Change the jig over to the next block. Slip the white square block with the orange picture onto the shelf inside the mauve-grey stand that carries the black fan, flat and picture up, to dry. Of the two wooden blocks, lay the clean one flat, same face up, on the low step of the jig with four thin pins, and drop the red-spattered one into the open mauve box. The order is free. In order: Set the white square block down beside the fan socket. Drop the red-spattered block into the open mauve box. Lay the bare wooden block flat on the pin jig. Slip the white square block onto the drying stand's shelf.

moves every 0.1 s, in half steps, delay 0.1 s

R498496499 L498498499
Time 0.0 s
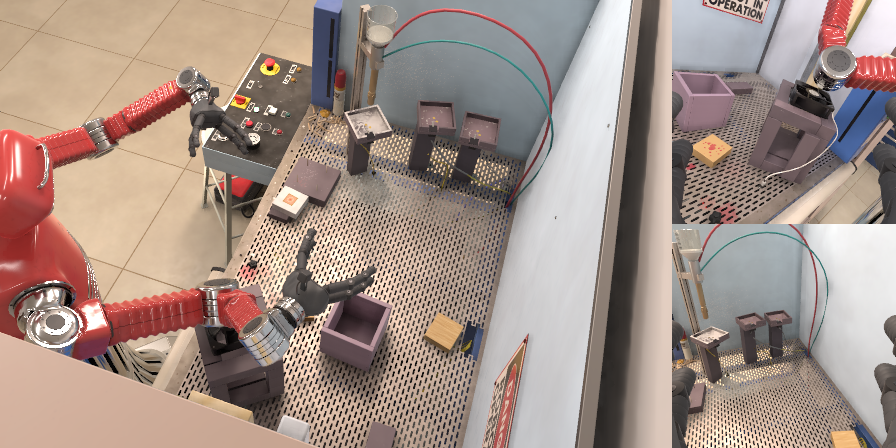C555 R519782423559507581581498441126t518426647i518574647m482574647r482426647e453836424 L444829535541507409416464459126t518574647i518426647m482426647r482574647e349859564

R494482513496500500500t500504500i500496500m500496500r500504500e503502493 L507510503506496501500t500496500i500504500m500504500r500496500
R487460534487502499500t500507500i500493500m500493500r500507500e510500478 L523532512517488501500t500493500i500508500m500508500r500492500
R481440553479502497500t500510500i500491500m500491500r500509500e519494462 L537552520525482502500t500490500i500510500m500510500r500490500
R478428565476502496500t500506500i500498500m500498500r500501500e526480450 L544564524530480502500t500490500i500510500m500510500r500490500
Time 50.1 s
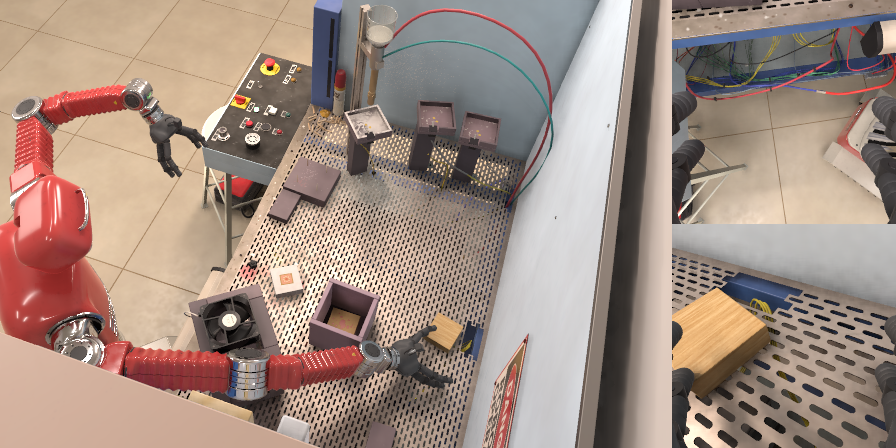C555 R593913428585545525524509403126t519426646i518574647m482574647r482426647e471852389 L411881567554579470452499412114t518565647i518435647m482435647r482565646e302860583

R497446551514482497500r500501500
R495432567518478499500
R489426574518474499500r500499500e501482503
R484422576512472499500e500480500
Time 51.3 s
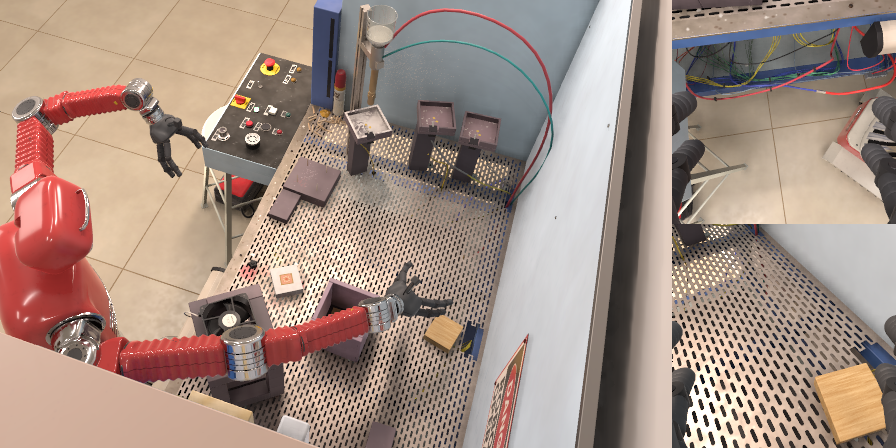C555 R581880463563550560569499428126t519426646i518574647m482574647r482426647e471836395 L411881567554579470452499412114t518565647i518435647m482435647r482565646e302860583

R479446523468484493500e492462523
R483424519471490492500e489458519
R489404510474498491500e483448519
R493392501480508491500e482444516
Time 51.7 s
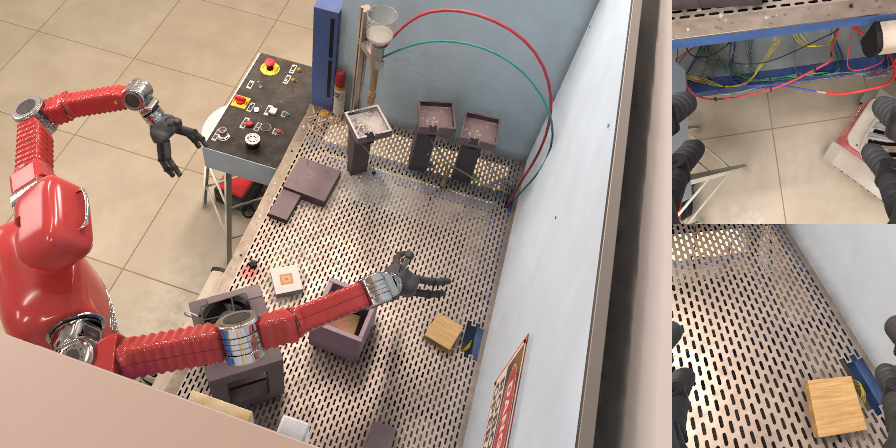C555 R577865468561559552575478437126t519426646i518574647m482574647r482426647e468825400 L411881567554579470452499412114t518565647i518435647m482435647r482565646e302860583

R495386491485516489500e481440509
R496388483488520488500e481446503
R495388482490520489500e481452505
R488390484492518492500e485460504
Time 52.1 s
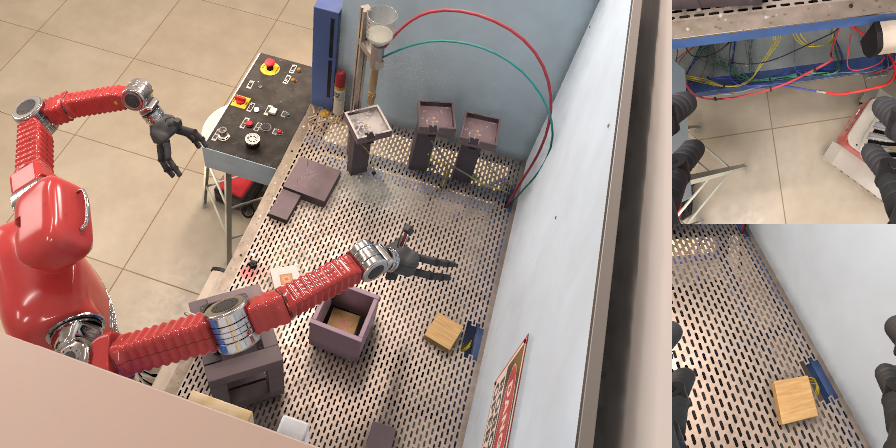C555 R577845466571559540566467432126t519426646i518574647m482574647r482426647e465816401 L411881567554579470452499412114t518565647i518435647m482435647r482565646e302860583

R480392491494514493500e484464502
R472396510500504496500e488474503
R463404530508494497500e490480502
R459412548516486498500e491484500
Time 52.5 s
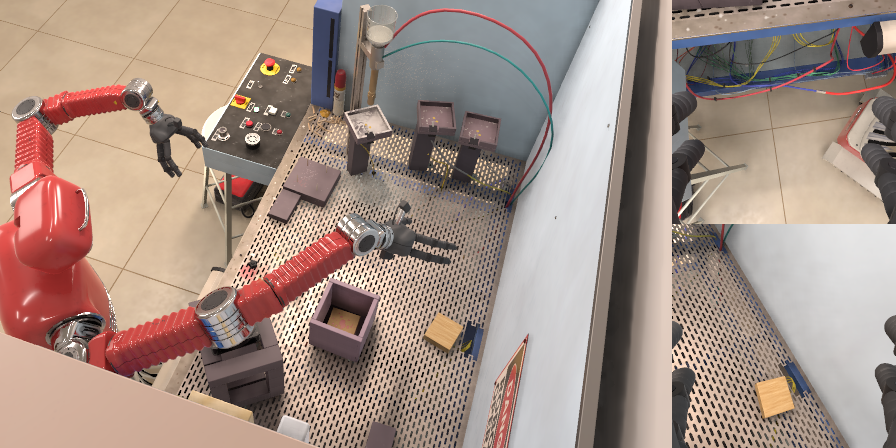C555 R573824466575556534560464429126t519426646i518574647m482574647r482426647e461808402 L411881567554579470452500412114t518565647i518435647m482435647r482565646e302860583

R458418556522480501500e491486505
R454426561524474500500
R452436560524472500500
R456450551522476501500
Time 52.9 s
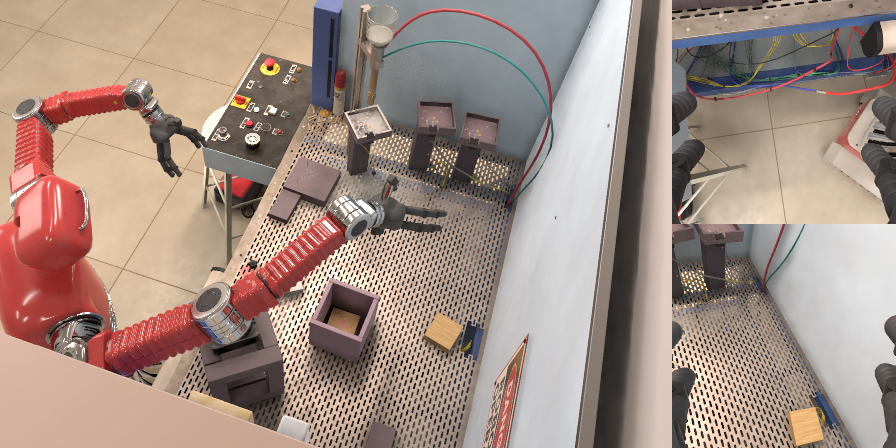C555 R562806480567549556572475435126t519426646i518574647m482574647r482426647e460805402 L411881567554579470452499412114t518565647i518435647m482435647r482565646e302860583

R464462537517482501500
R479478519511490500500
R491488505
hold
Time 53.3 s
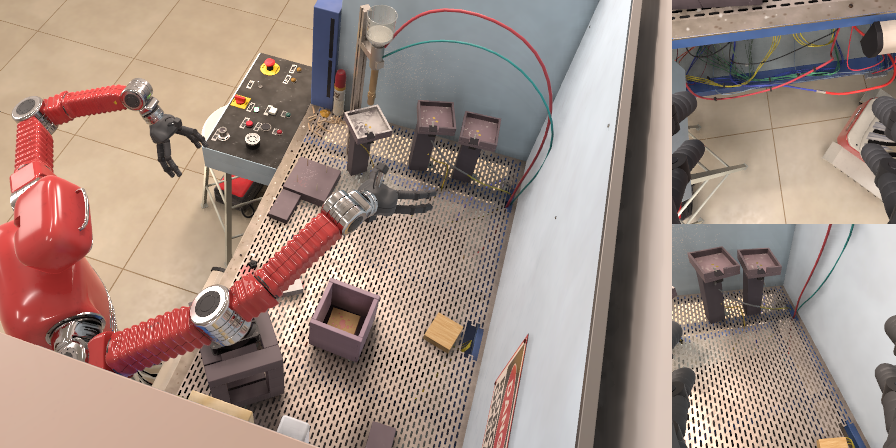C555 R557801485562544565577481439126t519426646i518574647m482574647r482426647e460805401 L411881567554579470452499412114t518565647i518435647m482435647r482565646e302860583

R498498499500498500500
hold
hold
R498498499 L498498499
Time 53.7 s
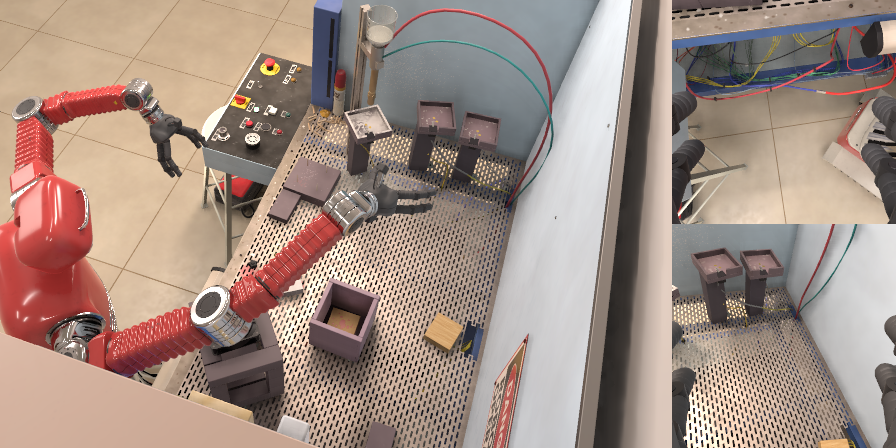C555 R557801485561544566578481440126t519426646i518574647m482574647r482426647e460805401 L411881567554579470452499412114t518565647i518435647m482435647r482565646e302860583

R500512500e506520501 L498510499e502512501
R502530501e516546498 L500526500e501526503
R504548502499500502500e523568493 L500544500499500502500e501538503
R502546501e523566486 L500544500e497534501
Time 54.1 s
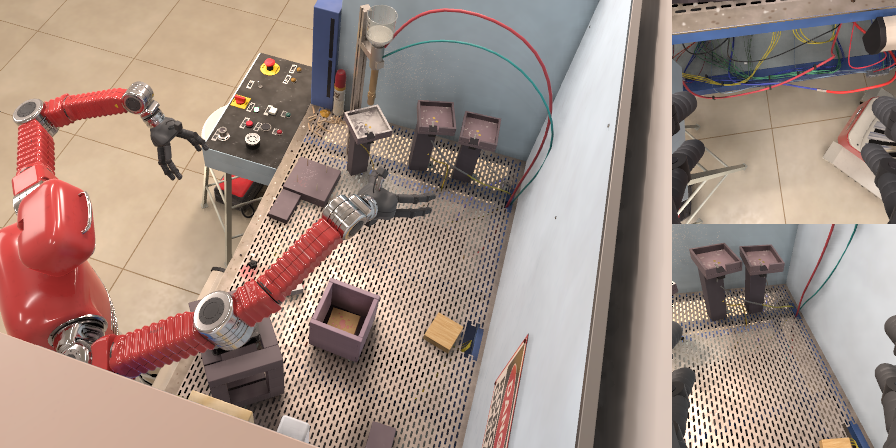C555 R558806486561544565578481440126t519426646i518574647m482574647r482426647e461810401 L411885568553579470452499412114t518565647i518435647m482435647r482565646e302863583

R497540497e520562485 L496542498e497536501
R495526498e517554492 L497530497e499540502
R495508498501500498500e512536497 L498512499501500498500e501534498
R495494498e505514498 Le501516498
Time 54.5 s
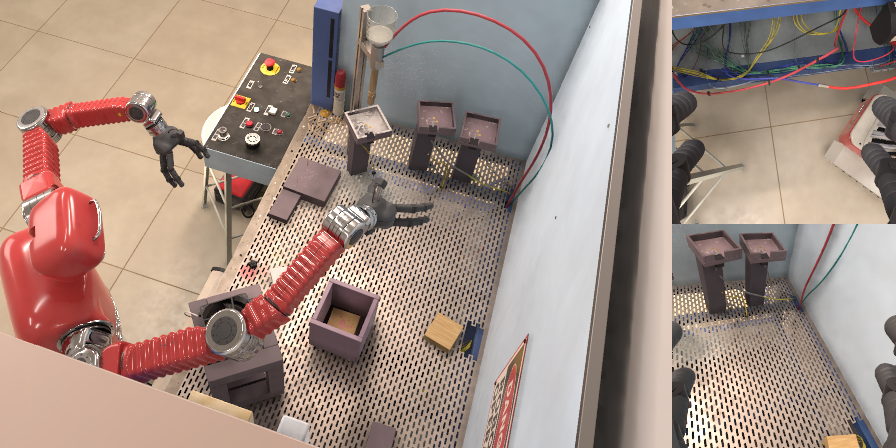C555 R558815486561544565578481440126t519426646i518574647m482574647r482426647e466824398 L411894568553579470452499412114t518565647i518435647m482435647r482565646e301872583

Re502502496
hold
hold
R500500500
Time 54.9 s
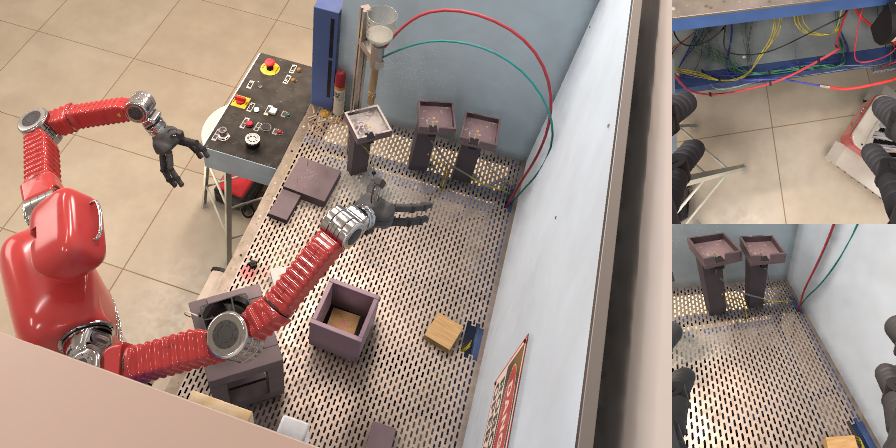C555 R557814485561544566578481440126t519426646i518574647m482574647r482426647e466824398 L411894567554579470452500412114t518565647i518435647m482435647r482565646e301872583

hold
Re495488498
Re489476495
Re488474497
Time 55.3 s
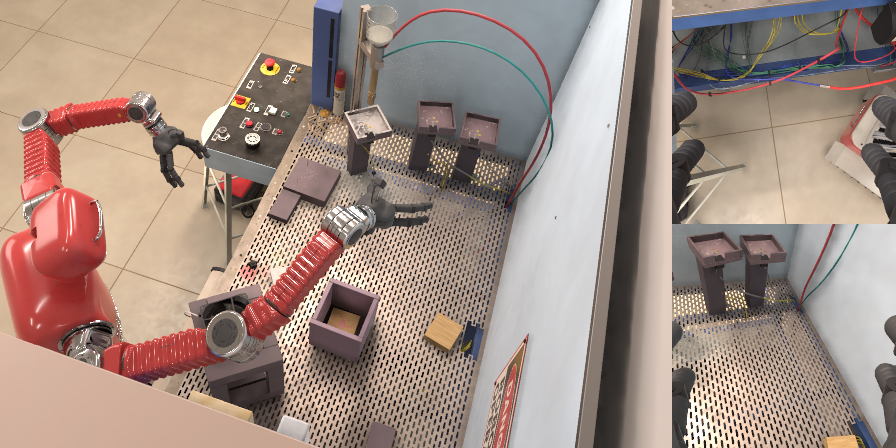C555 R558814485561544566578481440126t519426646i518574647m482574647r482426647e465822397 L411894568554579470452499412114t518565647i518435647m482435647r482565646e301872583

Re490478498
Re489478500
Re488476501
hold
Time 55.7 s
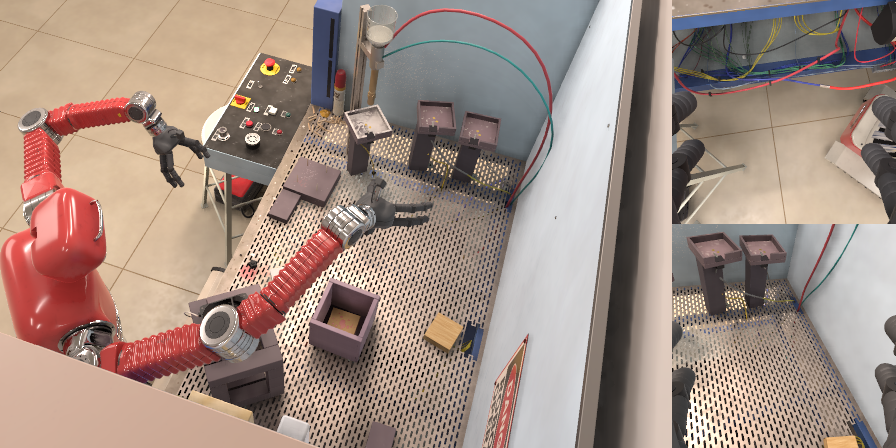C555 R557814485561544566578481440126t519426646i518574647m482574647r482426647e463818397 L411894567554579470452500412114t518565647i518435647m482435647r482565646e301872583

Re488480501
hold
Re492486503
hold
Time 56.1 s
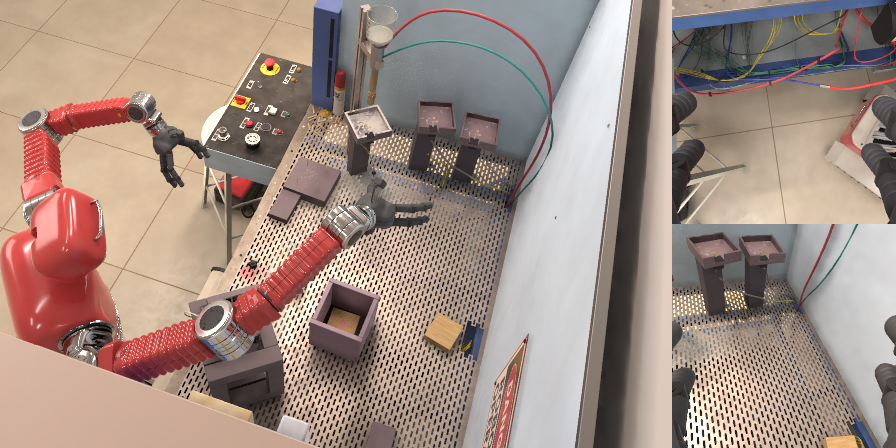C555 R557814485561544566578481440126t519426646i518574647m482574647r482426647e461814398 L411894568554579470452500412114t518565647i518435647m482435647r482565646e301872583

hold
hold
R503470493500504496500
R506440485499508488500
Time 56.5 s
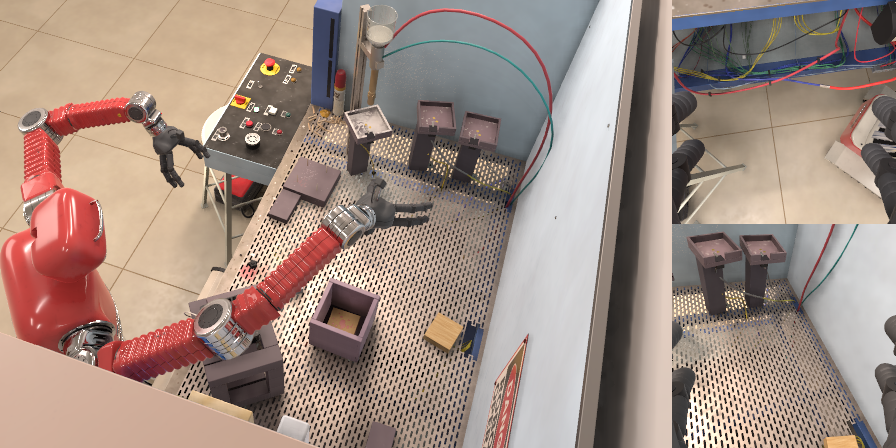C555 R558812485562543565577480439126t519426646i518574647m482574647r482426647e460813398 L411894567554579470452500412114t518565647i518435647m482435647r482565646e301872583

R505408478499512482500
R501396472500514480500
R497386468501514478500
R490386467503512479500
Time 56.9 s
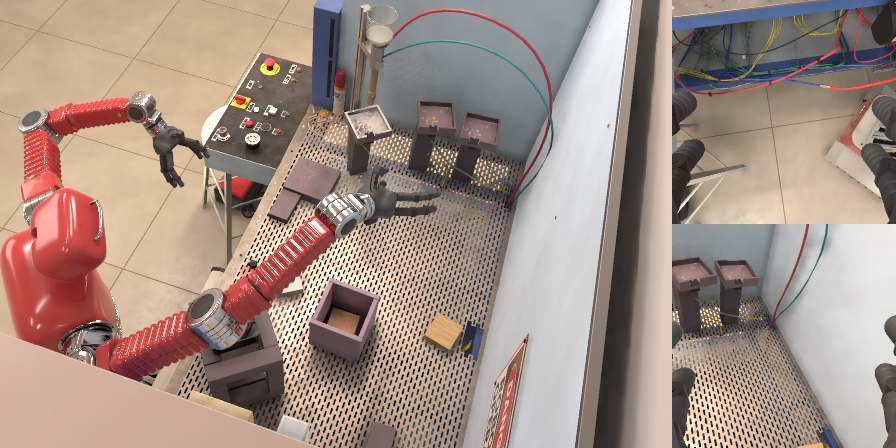C555 R559792479573535559568471433126t519426646i518574647m482574647r482426647e456808402 L411894568554579470452500412114t518565647i518435647m482435647r482565646e301872583

R484384467504512480500
R478388466504510480500
R473390466504510480500
R470392463504510482500
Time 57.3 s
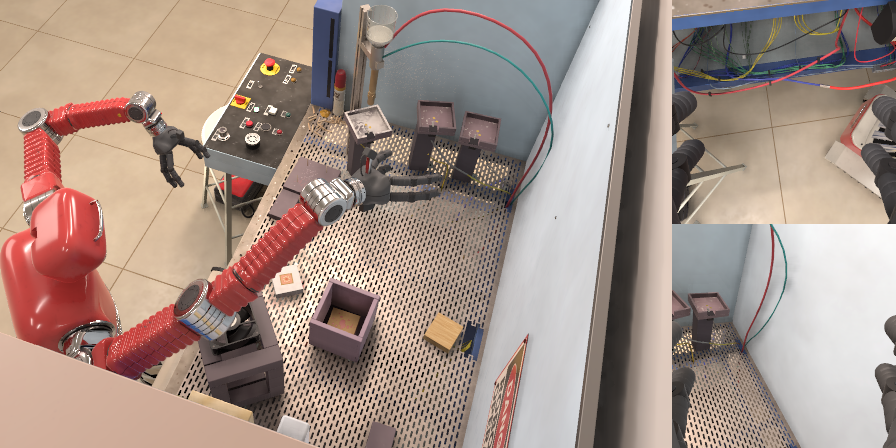C555 R556769472581522554558464427126t519426646i518574647m482574647r482426647e450801403 L411894568554579470452500412114t518565647i518435647m482435647r482565646e301872583

R465392461505510483500
R460392461505510483500
R457394457505508483500
R456400457505508483500
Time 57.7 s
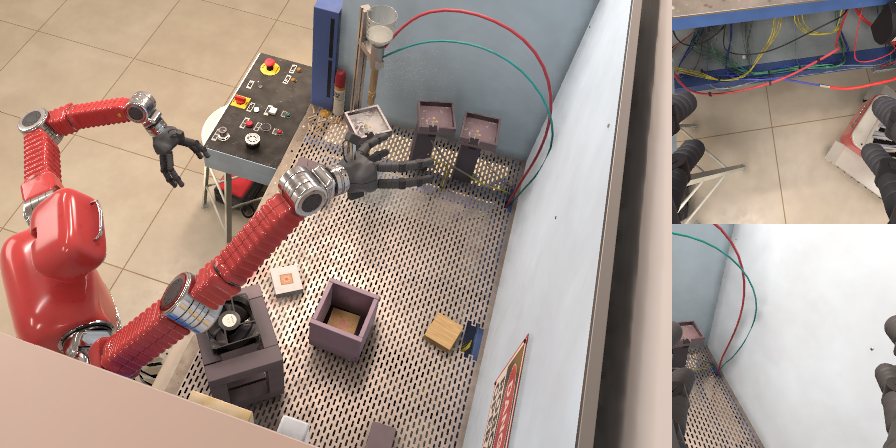C555 R549750465586511549549460423126t519426646i518574647m482574647r482426647e446796403 L411894567554579470452500412114t518565647i518435647m482435647r482565646e301872583

R453400453505508483500
R451404452507510484500
R447406453506510485500
R447412453505508485500
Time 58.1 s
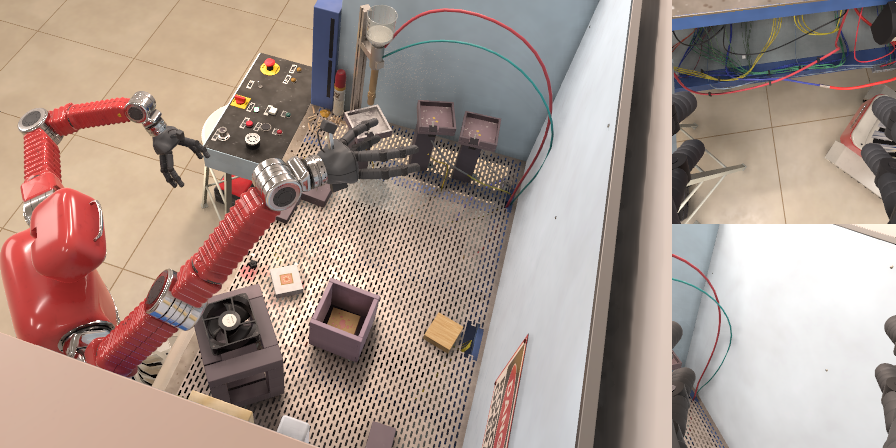C555 R540730455590499544540459418126t519426646i518574647m482574647r482426647e439791402 L411894567554579470452500412114t518565647i518435647m482435647r482565646e301872583

R455426458504506486500
R467444466504504491500
R483472484
R493488497501502498500 L500498500
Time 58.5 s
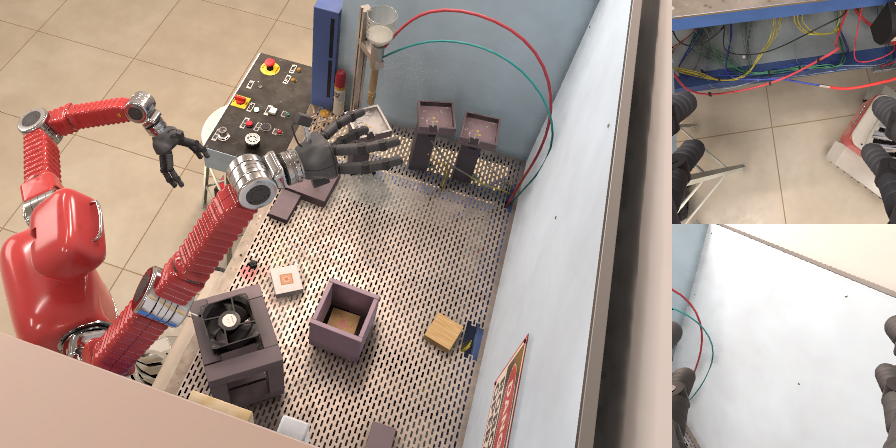C555 R531716447591491540533458416126t519426646i518574647m482574647r482426647e434787402 L411894567554579470452500412114t518565647i518435647m482435647r482565646e301872583

hold
hold
R498498499 L498498499
R502508501e503508493 L500506500e502514501
